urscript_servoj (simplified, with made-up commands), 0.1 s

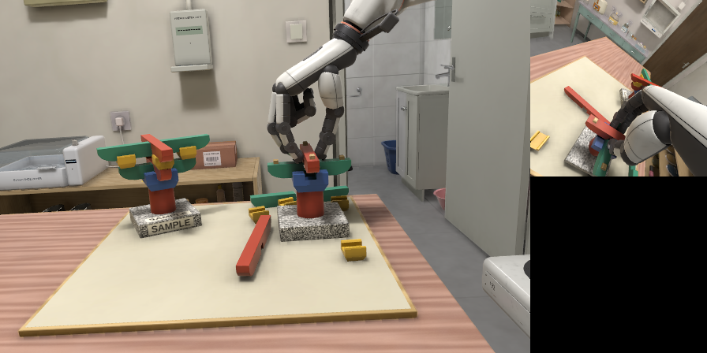R joints 10 -17 114 -6 54 -27, 539 -37 158, 1 1 -100, 100 -1 1, 19, tips 21 46 176, 34 86 178, 9 86 178, -15 61 79, -31 60 72. Torso joints 383. Base. Camera 611 768 324, 1 -97 -25, -100 1 -6
servoj([0.1731, -0.2914, 1.9861, -0.0985, 0.9382, -0.4762])
rq_move(219)
set_thumb([0.021, 0.046, 0.176])
set_index([0.034, 0.086, 0.178])
set_middle([0.009, 0.086, 0.178])
set_ring([-0.015, 0.061, 0.079])
set_little([-0.031, 0.060, 0.072])
set_torso([0.383])
set_base([0.000, 0.000, 0.0000])

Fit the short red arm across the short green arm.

servoj([0.1750, -0.2910, 1.9820, -0.0985, 0.9422, -0.4793])
rq_move(196)
set_thumb([0.021, 0.039, 0.176])
set_index([0.034, 0.092, 0.178])
set_middle([0.009, 0.092, 0.178])
set_ring([-0.015, 0.060, 0.081])
set_little([-0.031, 0.060, 0.076])
